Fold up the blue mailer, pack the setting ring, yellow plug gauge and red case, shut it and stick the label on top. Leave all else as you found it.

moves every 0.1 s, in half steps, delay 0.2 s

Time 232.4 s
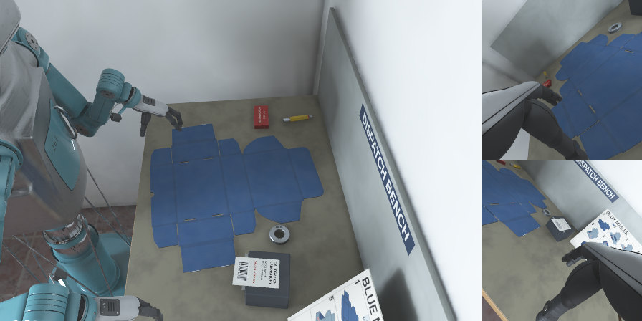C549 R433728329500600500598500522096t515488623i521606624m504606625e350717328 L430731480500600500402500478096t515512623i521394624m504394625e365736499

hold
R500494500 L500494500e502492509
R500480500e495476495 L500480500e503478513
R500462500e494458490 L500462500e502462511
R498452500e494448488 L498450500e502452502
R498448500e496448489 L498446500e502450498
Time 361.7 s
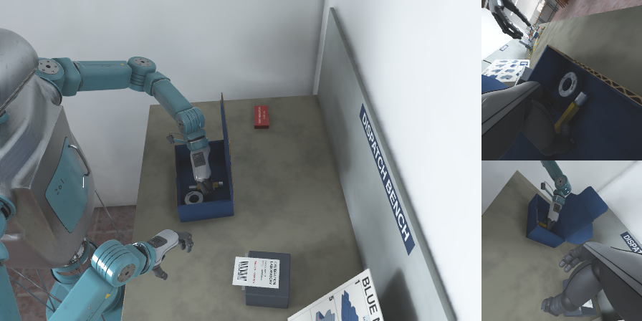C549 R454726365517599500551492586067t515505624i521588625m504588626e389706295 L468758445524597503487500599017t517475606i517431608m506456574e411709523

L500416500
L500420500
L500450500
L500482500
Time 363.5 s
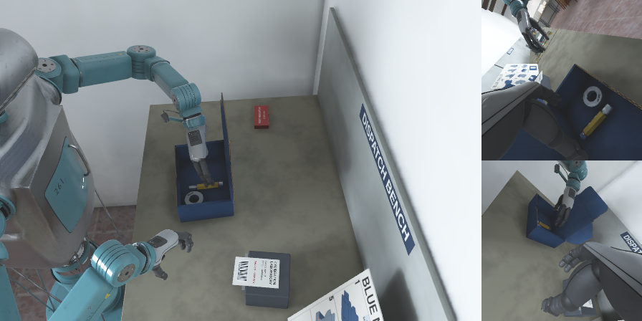C549 R454726365517599500551492586067t515505624i521588625m504588626e389706295 L468737445524597503487500599096t516511623i521394624m504395626e415699525

L474470607498486502500t500485501i500511501m500511500
L474470605498486502500t500488500i500512500m500511500
L475470603498486502500t500496500i500504500m500510500
L475472603499486504500t500498500i500504500m500505500
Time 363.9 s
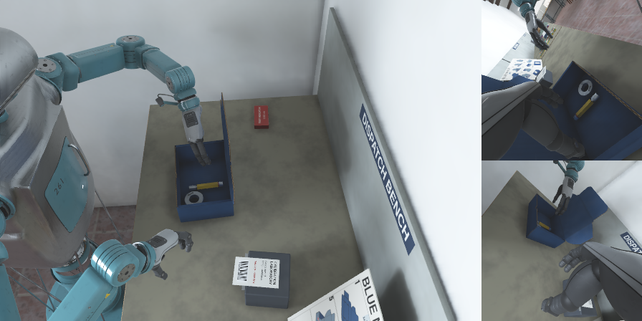C549 R454726365517599500551492586067t515505624i521588625m504588626e389706295 L464732462523597503480502598080t515499625i521405626m504403626e405696536

L481476604499482504500t500497500i500501500m500499500
L488482606497478503500t500492500i500504500m500499500
L501494605497472503500t499500500i500499500
L516506602495468505500t500497500i500503500m500504500
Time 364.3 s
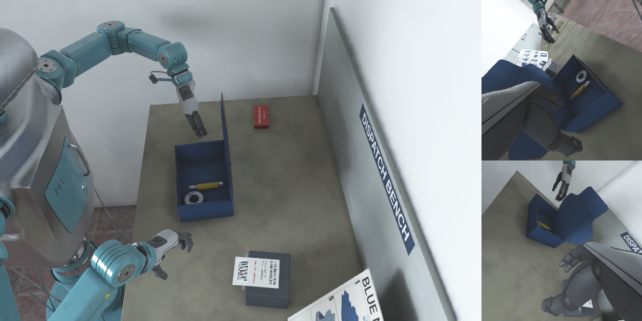C549 R454726365517599500551492586067t515505624i521588625m504588626e389706295 L459726485521598505468503595071t515495625i521409626m504409626e390690547

L528518593495464505500t500503500i500501500m500503500
L537526580497462505500
L544530567497462505500e504500499
L550528559495462503500
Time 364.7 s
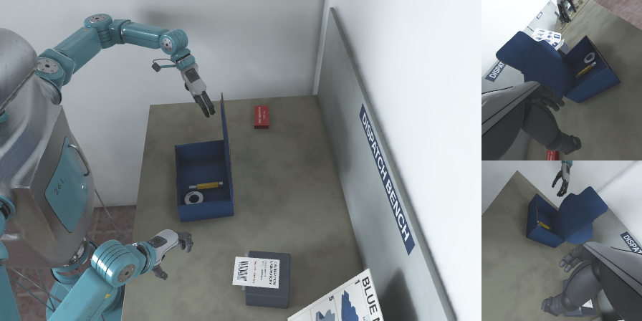C549 R454726365517599500551492586067t515505624i521588625m504588626e389706295 L463728505517598505446505584067t515493625i521411626m504411626e379686552

L553524549495462503500
L557522539495462505500
L561516530497462505500
L564512525497462503500
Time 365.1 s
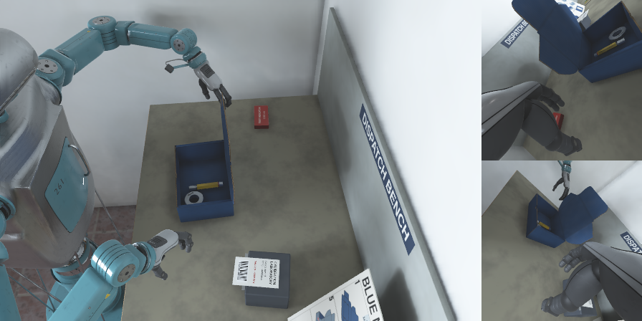C549 R454726365517599500551492586067t515505624i521588625m504588626e389706295 L474734517511599505424505565068t515495625i521411626m504411626e382687551

L568508517495462503500
L569504512495462503500
L572502506497464503500
L575500503497464503500
